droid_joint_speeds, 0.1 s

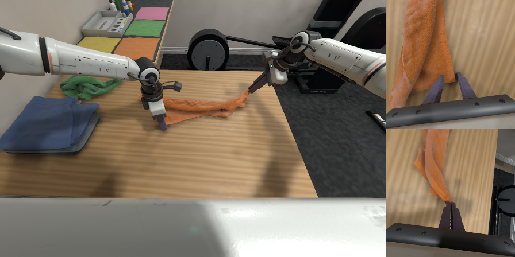R joints 80 37 -90 54 -83 62 -76, 660 -276 862, 26 25 -93, 97 -2 26, 3. L joints 97 22 -124 85 -80 60 -14, 498 133 815, 1 0 -100, -95 -30 -1, 42. Torso joints 374. Base. Head 0 57. Camera 139 0 1329, 54 0 -84, 0 -100 0

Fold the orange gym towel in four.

[0.00, 0.00, 0.00, 0.00, 0.00, 0.00, 0.00, 0.95, 0.01, 0.00, -0.01, 0.04, -0.04, -0.02, 0.05, 0.72, -0.001, 0.000, 0.000, 0.00, 0.00, 0.00]
